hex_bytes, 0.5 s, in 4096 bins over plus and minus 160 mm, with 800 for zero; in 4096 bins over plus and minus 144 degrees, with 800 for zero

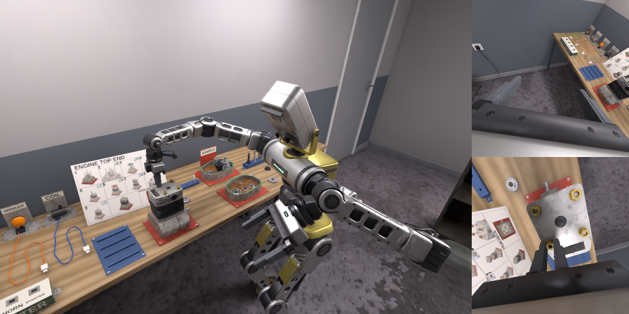R -328 654 946, 0 100 0, 54 0 -84, 13. L 61 471 442, -80 58 -15, -19 0 98, 110. Base. Camera 893, 2 47 88, 100 -4 0

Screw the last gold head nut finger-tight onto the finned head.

7FC8057FD8027FF9F6FFE800800800800800800000800800800
